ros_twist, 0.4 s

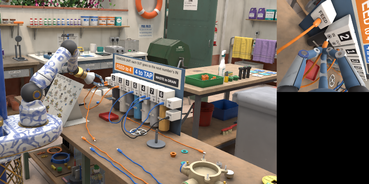R 661 262 213, 86 -13 -50, 11 -90 43, 0, tips 0 -9 147, 4 2 144, -8 8 147. Base. Camera -475 -1553 741, 61 75 -26, 78 -62 4

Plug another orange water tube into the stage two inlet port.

twist: {linear: {x: 0.020, y: -0.001, z: 0.001}, angular: {x: 0.00, y: 0.10, z: -0.06}}
gripper: {position: 0.000}
thumb: {thumb_x: 0.000, thumb_y: 0.000, thumb_z: 0.000}
index: {index_x: 0.000, index_y: 0.000, index_z: 0.000}
middle: {middle_x: 0.000, middle_y: 0.000, middle_z: 0.000}
cmd_vel: {linear: {x: 0.000, y: 0.000}, angular: {z: 0.000}}
